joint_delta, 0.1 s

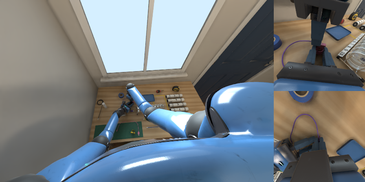R joints -11 25 58 0 -84 -22, 567 -120 43, 0 0 -100, 55 -83 0, 5. L joints -24 15 42 96 -28 68, 542 -108 18, 52 -74 -43, -82 -57 0, 25. Torso joints 749. Base. Camera 97 -22 904, 54 -18 -82, -31 -95 0

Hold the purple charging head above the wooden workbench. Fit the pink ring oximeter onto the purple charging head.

R500503489500509500515 L500500501498500500492 B500500500
